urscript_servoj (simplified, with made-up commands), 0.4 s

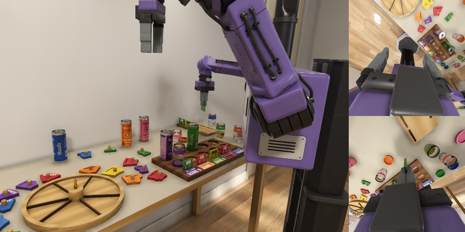R joints 82 112 106 117 -44 -118 108, 322 -526 204, 0 0 -100, -89 -45 0, 5. L joints 151 26 67 86 96 129 -172, 412 100 475, 0 0 -100, 0 -100 0, 94. Torso joints 679. Base. Camera 181 806 466, 21 -95 -25, -97 -23 4
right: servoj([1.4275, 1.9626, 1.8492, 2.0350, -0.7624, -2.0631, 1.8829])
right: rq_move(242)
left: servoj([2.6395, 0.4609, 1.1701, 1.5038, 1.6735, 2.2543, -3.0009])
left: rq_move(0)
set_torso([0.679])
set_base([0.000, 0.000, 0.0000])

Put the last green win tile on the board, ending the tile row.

right: servoj([1.4279, 1.9647, 1.8487, 2.0357, -0.7631, -2.0631, 1.8814])
right: rq_move(243)
left: servoj([2.6403, 0.4627, 1.1706, 1.5059, 1.6735, 2.2537, -2.9998])
set_base([0.000, 0.000, -0.2552])
